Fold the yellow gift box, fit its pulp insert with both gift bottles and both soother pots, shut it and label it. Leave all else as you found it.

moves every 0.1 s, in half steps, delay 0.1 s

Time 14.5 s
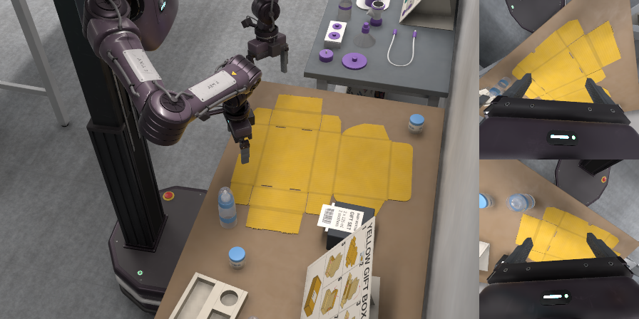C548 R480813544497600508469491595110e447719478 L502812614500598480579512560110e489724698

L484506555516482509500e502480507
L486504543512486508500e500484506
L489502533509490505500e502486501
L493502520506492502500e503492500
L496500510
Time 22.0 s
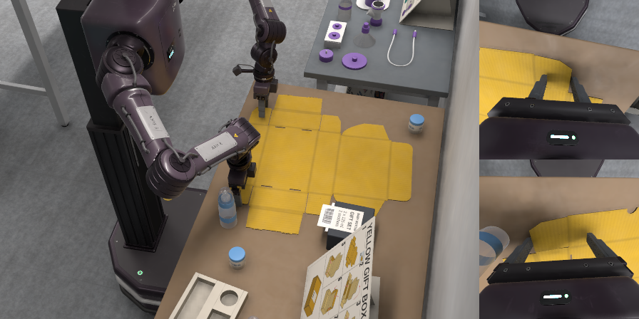C548 R480861545502599511521489597110e444764479 L498862627496599484520517596049e485760704

R505440528514500496489 L492444472492500501491
R507430543521498494500 L489438458487500502500
R509438556527498494460 L485444444483500504483
R511462560527500494460 L488460441483500504500
R513482564525500495460 L486472437485502502477
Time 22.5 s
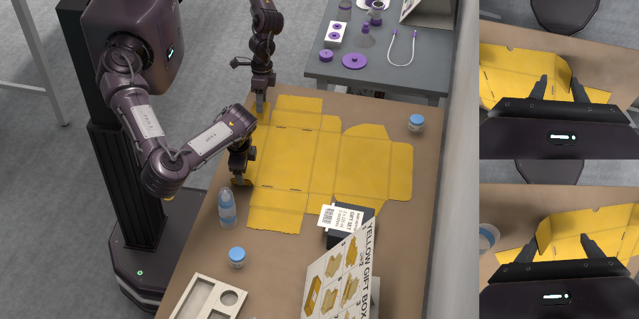C548 R482847554505597525520474595078e442760476 L496849619495597476520525595040e485758705

R510514559522500496460e506516508 L484490436485500502500
R509542548520500496468 L484508436483500504500
R504558538514500496500 L485524441483500504500
R502560528 L487536448485500502500e510526477
R501538514 L490550460
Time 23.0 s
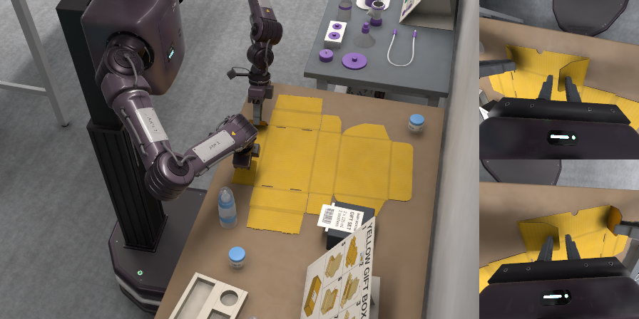C548 R485856568508591541519458589024e442766479 L492850602492592462519539590024e488763699

R500504503501500498503 L492552472496500499500
R498458493 L495534488497500500500
R496420486500500500507 L496502499
R496406480 L499454510
R501414474497500500510e492454482 L504414520
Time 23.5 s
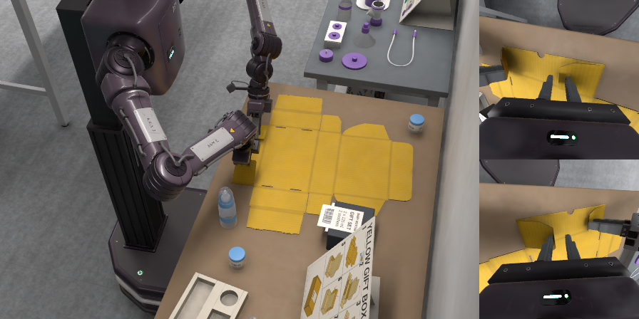C548 R485847567509590542518457589028e442765478 L491857597491591459519542589024e490768695

R522448453492500501500e501462490 L517404529503500500500
R546484432486500504500e513472498 L532418533507500498507
R557504420485500505500 L561456543513500498500
R560508419483500504505 L587492552518500497512
R560510422482500503500 L597506556520500496500
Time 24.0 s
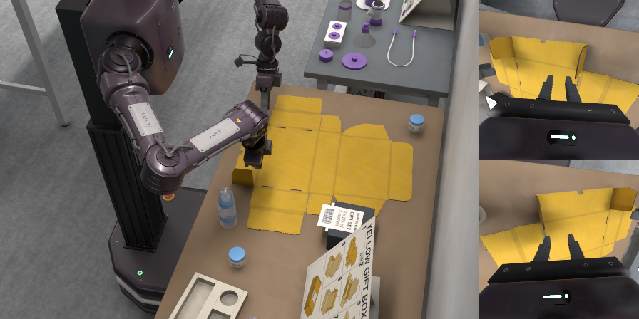C548 R495839550507594532520467592039e442756475 L502839606493593465519536591031e489757701

R560512425482500503504 L599508554520500496505e524482476
R565518435483500504500 L600514547520500496500e530486465
R571524446485500502503 L600522534518500495504e537492452
R579530455486500501500 L602530517517500496500
R581534462487500502504 L602536505514500496505
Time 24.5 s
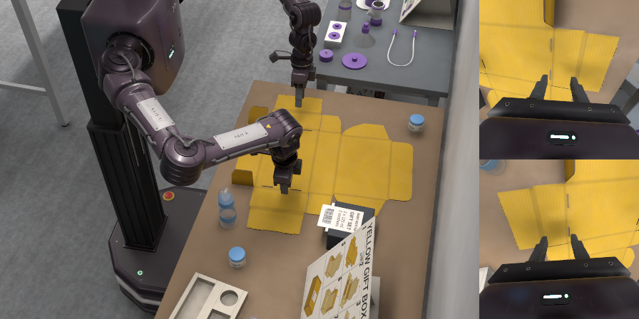C548 R515845532504598518520482596046e451755480 L530844618496598482521519596045e496754693

R581536468487500502500 L600538498514500496500
R576532471489500501500 L592536495512500495500
R544516483493500499500 L555520498508500497500
R512504495 L514506502
hold
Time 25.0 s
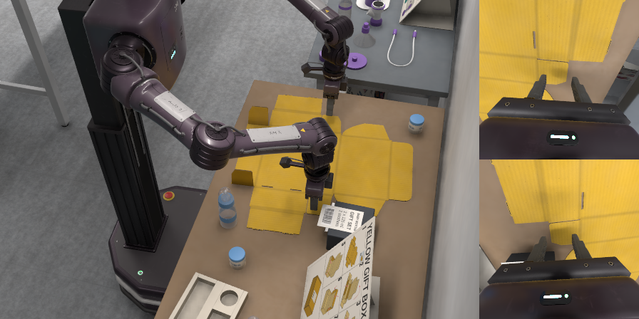C548 R533853525501600509520491597050e466757494 L552852618497600492521509597050e505756674

R494496500
R497498500
hold
R500502500 L500502497
R500500500 L498502499
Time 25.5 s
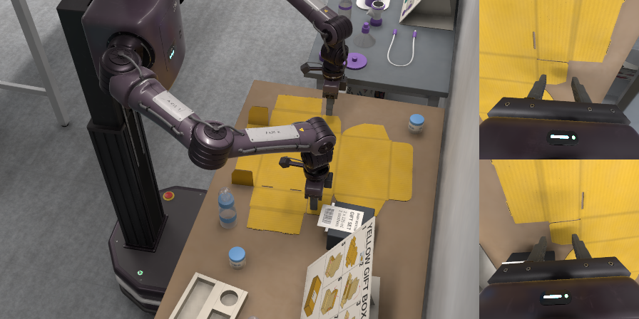C548 R533852525502600509520491597050e466757494 L552852618498600492521509597050e505756673

Re511492509
hold
hold
R497500500
R497520500 L497518500500498500500
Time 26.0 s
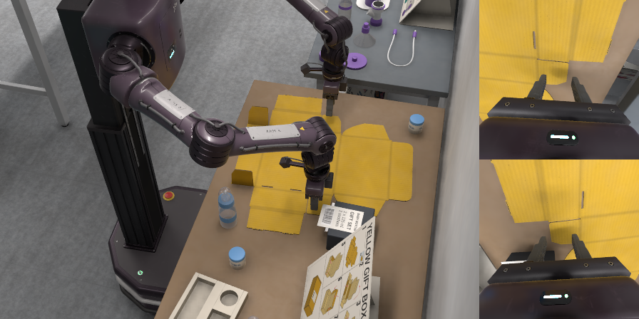C548 R533852525502600509520491598050e467756494 L552852618498600492521509597050e505756673

R499554502 L497552497
R499562502499500502500 L497562497498498499500
R500542503 L497542497
R497518503 L497518500
hold
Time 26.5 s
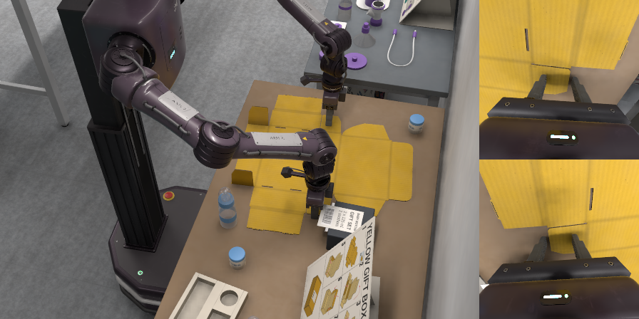C548 R533863525501600508520492598050e468761499 L552863617498600491519509598050e504762670

R496506502 L496506499500500500500
hold
hold
R496502505 L495502496
R496500507 L495498493
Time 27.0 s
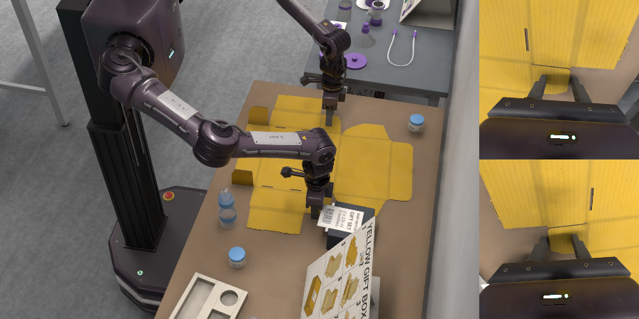C548 R533863525502600508520492598050e469762499 L552863617499600492519508598050e504762669

R497500513 L495498488
R498498517 L495498485
R498492517 L494490489e504494490
R498482511503500500497 L494480495497500500497e505484497
R500462516504500498500 L495462490e503484503
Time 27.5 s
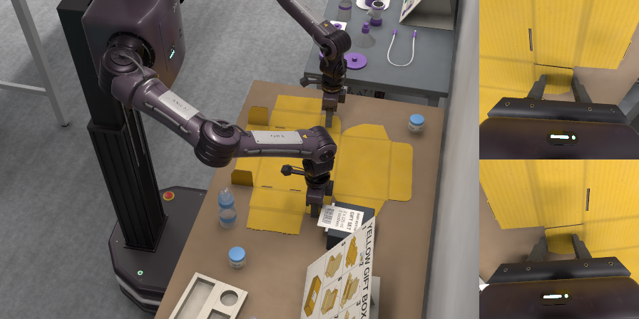C548 R533863527501600507521493598051e469762500 L552862615499600492519508598051e505762668

R500452516507500498500 L493452486494500500500e502486507
R499472504510498498500 L497472497490500502500e499494510
R495504488511498496500 L501506511487500502500e497504513
R495526485510500498500 L502528515490500502500e495516506
R497532492510502498500 L501530508492500501500
